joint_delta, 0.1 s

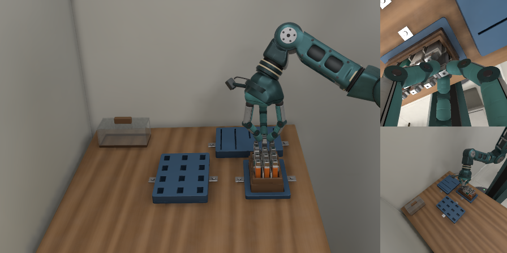R joints -19 -1 118 32 -92 133, 361 157 101, -1 -1 -100, -26 -97 1, 12, tips 0 -15 152, 12 7 152, -13 7 152. Torso joints 732. Base. Camera -398 1017 686, 69 -57 -44, -66 -75 -6

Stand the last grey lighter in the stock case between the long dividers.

R500499498500502499501t500499499i501501499m499501499 B500500500
